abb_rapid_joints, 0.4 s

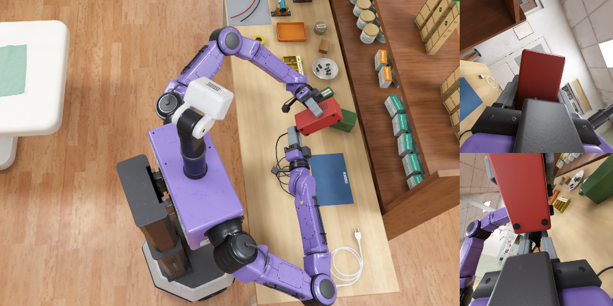R joints 57 45 101 122 17 7 -86, 450 81 170, 34 94 -6, 58 -26 -77, 22. L joints 108 35 39 85 87 -95 -53, 540 66 243, -7 -94 34, -57 32 76, 64. Torso joints 745. Base. Camera -63 -408 1439, 19 36 -91, 92 -40 4
T_ROB_R: MoveAbsJ [57.0,44.8,100.8,121.6,17.0,7.2,-86.2], vmax, fine, tool0;
T_ROB_R: g_MoveTo 22.0;
T_ROB_L: MoveAbsJ [107.9,35.0,39.2,84.7,86.7,-95.1,-53.4], vmax, fine, tool0;
T_ROB_L: g_MoveTo 64.3;
Set_torso [744.6];
Set_base [0.0,0.0,0.0];

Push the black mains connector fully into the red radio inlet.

T_ROB_R: MoveAbsJ [61.0,45.0,99.4,120.3,19.2,5.9,-84.8], vmax, fine, tool0;
T_ROB_R: g_MoveTo 0.0;
T_ROB_L: MoveAbsJ [107.9,35.1,39.1,85.1,86.7,-95.0,-53.7], vmax, fine, tool0;
T_ROB_L: g_MoveTo 54.3;
